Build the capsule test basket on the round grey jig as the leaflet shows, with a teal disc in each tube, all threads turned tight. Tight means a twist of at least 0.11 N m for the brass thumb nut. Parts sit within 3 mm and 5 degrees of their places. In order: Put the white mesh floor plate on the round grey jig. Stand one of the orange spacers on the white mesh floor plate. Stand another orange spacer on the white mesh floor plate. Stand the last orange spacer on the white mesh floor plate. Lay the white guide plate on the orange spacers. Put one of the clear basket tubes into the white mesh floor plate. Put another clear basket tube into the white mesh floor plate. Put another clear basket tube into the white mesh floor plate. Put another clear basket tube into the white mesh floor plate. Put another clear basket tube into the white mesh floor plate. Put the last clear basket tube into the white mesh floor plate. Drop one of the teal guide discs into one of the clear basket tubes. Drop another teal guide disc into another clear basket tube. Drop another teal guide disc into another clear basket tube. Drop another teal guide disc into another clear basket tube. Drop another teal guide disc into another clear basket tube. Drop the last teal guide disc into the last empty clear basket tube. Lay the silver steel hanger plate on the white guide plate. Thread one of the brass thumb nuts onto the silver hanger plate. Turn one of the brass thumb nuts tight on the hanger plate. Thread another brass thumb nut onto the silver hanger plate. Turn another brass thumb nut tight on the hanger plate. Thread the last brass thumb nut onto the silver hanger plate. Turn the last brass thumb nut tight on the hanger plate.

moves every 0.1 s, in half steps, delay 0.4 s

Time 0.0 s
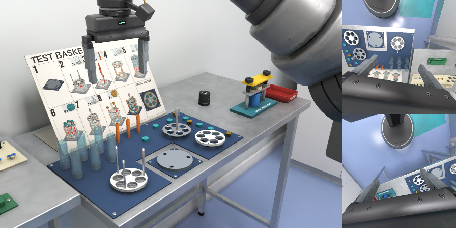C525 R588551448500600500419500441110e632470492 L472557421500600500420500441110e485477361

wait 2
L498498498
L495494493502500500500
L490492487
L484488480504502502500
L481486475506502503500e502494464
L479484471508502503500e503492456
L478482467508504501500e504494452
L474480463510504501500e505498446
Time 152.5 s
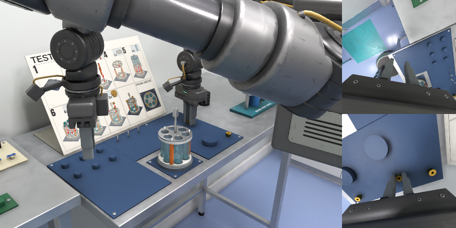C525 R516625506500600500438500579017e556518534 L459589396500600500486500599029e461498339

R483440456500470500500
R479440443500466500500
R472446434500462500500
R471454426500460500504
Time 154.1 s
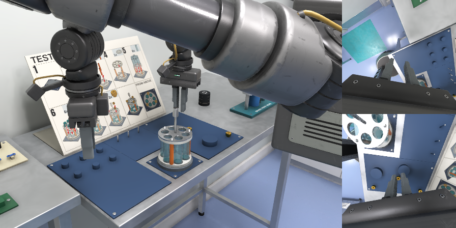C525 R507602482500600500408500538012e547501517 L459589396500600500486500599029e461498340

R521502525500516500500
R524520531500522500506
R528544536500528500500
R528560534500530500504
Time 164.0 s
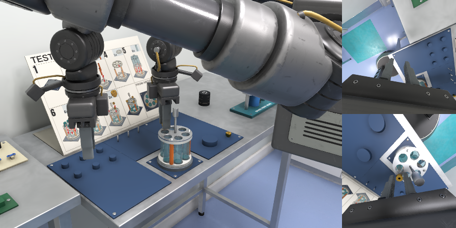C525 R496602455500600500548500412024e534509497 L459589396500600500486500599029e461498339

R500500500500380500500e506472485
R500500500500380500500
R500500500500380500500
R500500500500382500500e503484492
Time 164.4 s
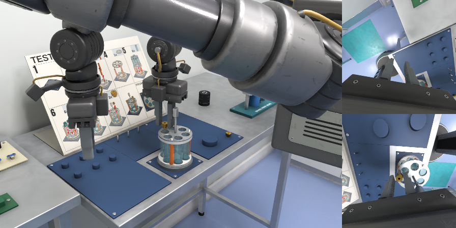C525 R496602455500600500597500475024e535503494 L459589396500600500486500599029e461498340

R500500500500382500500
R500500500500382500500e502496500
R500500500500380500500e502500502
R502500500500380500500e501502506
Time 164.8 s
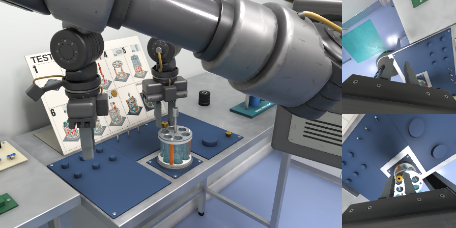C525 R496602455500600500589500546024e535499492 L459589396500600500486500599029e461498339

R500498502500382500500
R500498500500380500500e500498500
R500500500500380500500e500504504
R500502500500380500500e500504504
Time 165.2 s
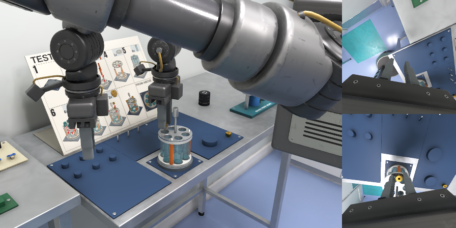C525 R496602455500600500517500599024e535498491 L459589396500600500486500599029e461498339

R500500500500380500500e500502502
R500498500500382500500
R502500500500380500500e502500502
R502500500500380500500e500500500
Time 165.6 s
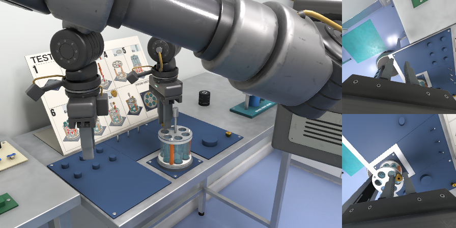C525 R496602455500600500448500585024e535498491 L459589396500600500486500599029e461498340

R500500500500380500500e500504504
R498498500500380500500
R500500500500380500500
R502500500500396500476
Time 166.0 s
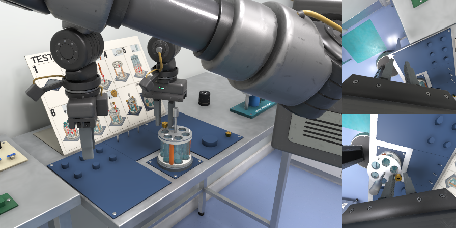C525 R496602455500600500400500510024e535498491 L459589396500600500486500599029e461498339

R502500500500474500500
R500500500500558500500
R500500500500608500500
R500500502498620500500
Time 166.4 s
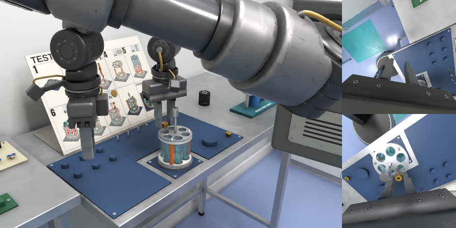C525 R496602455500600500425500433024e536495488 L459589396500600500486500599029e461498340

R500500500500620500500
R500500500500620500500
R500500500500620500500
R500500502500620500500
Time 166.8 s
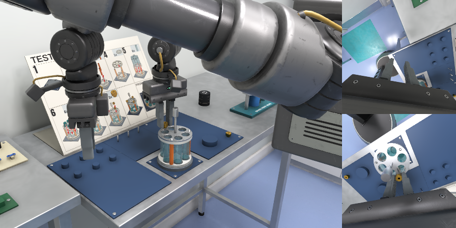C525 R496602455500600500410500456017e535497490 L459589396500600500486500599029e461498339

R500500500500620500500
R500500500500620500500
R500500500500620500500e498524514
R500500500500622500500
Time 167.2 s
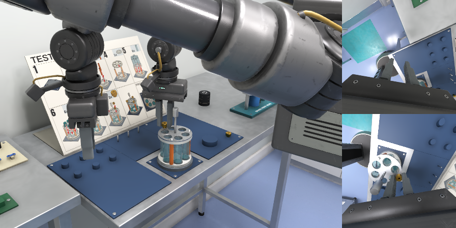C525 R496602455500600500411500546017e534505495 L459589396500600500486500599029e461498339

R500500500500620500500e499518510
R500500500500620500500e500508504
R500500502500620500500e502498502
R500500502500620500500e502494500
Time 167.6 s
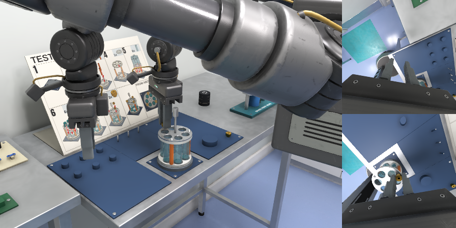C525 R496602455500600500474500597017e534510498 L459589396500600500486500599029e461498339

R500500502500618500500e500500500
R500500500500620500500e500496498
R500500500500620500500
R500500500500620500500e500500500
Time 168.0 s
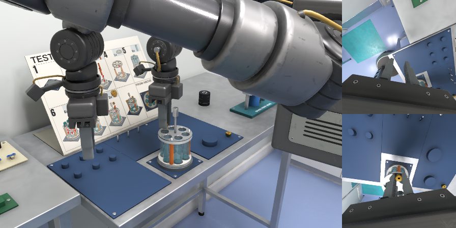C525 R496602455500600500545500589017e534511498 L459589396500600500486500599029e461498340

R500500502500620500500e500500500
R500500502500622500500e500494498
R500500502500620500500e500500500
R500500502500620500500e500496498
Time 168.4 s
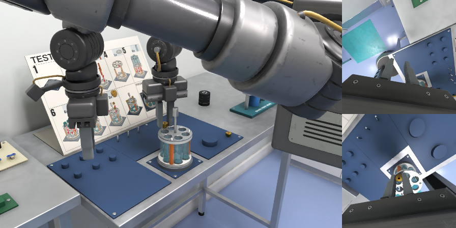C525 R496602455500600500596500527017e534511498 L459589396500600500486500599029e461498339

R500500502500620500500
R500500502500620500500e498502498
R500500500500620500500e500500500
R500500500500612500510
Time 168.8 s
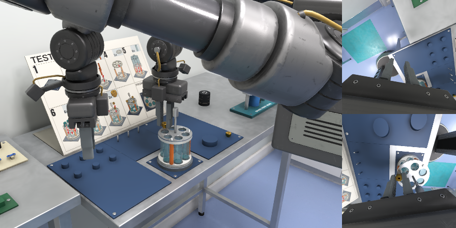C525 R496602455500600499579500439017e534511499 L459589396500600500486500599029e461498339

R500500500500574500507
R500500502500530500500
R500500500500506500500
hold
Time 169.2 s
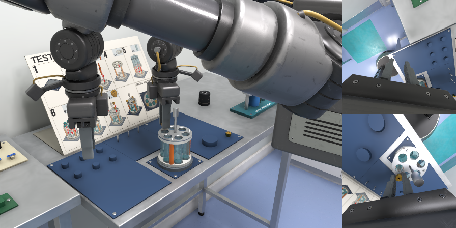C525 R496602455500600500509500400017e534512499 L459589396500600500486500599029e461498340

hold
hold
hold
R502500500500454500500e502484496
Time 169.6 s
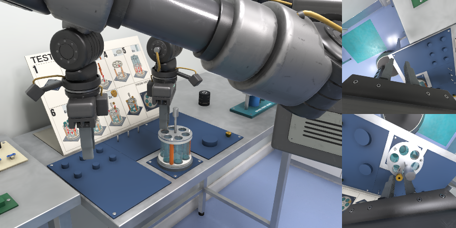C525 R496602455500600500486500401024e533513499 L459589396500600500486500599029e461498339

R502500500500408500500
R500498500500382500500
R500500500500380500500e502470484
R500500500500380500500
